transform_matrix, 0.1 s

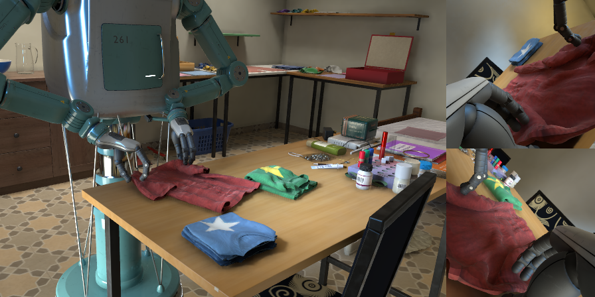R 307 -103 36, 22 17 -96, 76 58 28, 30, tips 15 24 124, 21 69 125, 4 69 125. L 265 91 36, 27 -7 -96, -93 22 -28, 31, tips 15 -24 124, 21 -70 125, 4 -70 125. Base. Camera 1267 -648 440, -71 64 -28, 66 75 4
right matrix: -0.609 0.762 0.220 0.307 0.793 0.585 0.171 -0.103 0.001 0.279 -0.960 0.036; gripper: 0.030; thumb: 0.015 0.024 0.124; index: 0.021 0.069 0.125; middle: 0.004 0.069 0.125
left matrix: -0.229 -0.935 0.272 0.265 -0.973 0.219 -0.067 0.091 0.003 -0.280 -0.960 0.036; gripper: 0.031; thumb: 0.015 -0.024 0.124; index: 0.021 -0.070 0.125; middle: 0.004 -0.070 0.125
base: 0.000 0.000 0.000

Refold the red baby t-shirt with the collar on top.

right matrix: -0.622 0.758 0.197 0.309 0.783 0.601 0.163 -0.114 0.006 0.256 -0.967 0.042; gripper: 0.036; thumb: 0.015 0.020 0.124; index: 0.021 0.073 0.125; middle: 0.004 0.074 0.125
left matrix: -0.246 -0.937 0.246 0.262 -0.969 0.238 -0.065 0.103 0.002 -0.254 -0.967 0.042; gripper: 0.038; thumb: 0.015 -0.019 0.124; index: 0.021 -0.075 0.125; middle: 0.004 -0.074 0.125
